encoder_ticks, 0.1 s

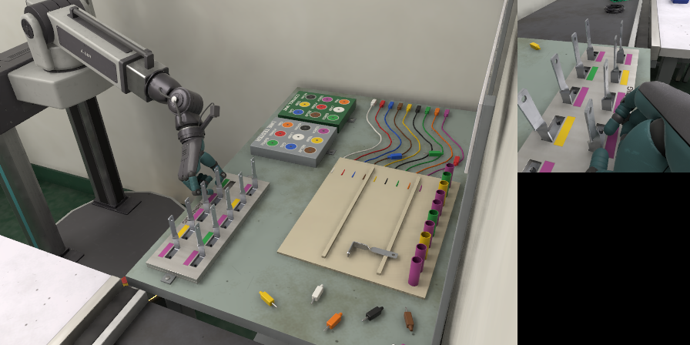R joints 13 76 54 -38 -44 115, 680 -219 827, 61 6 -79, -6 -99 -12, 4, tips 18 31 104, 18 65 105, 6 35 84, -9 31 77, -18 31 69. Torso joints 619. Base. Camera 1227 -970 1517, -41 71 -57, 89 45 -7
2199,2913,54,1614,1543,3358,4,18,31,104,18,65,105,6,35,84,-9,31,77,-18,31,69,619,0,0,2048

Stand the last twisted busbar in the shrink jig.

2202,2923,45,1622,1537,3345,4,18,31,104,18,64,104,6,36,87,-9,31,77,-17,31,70,618,0,0,2048
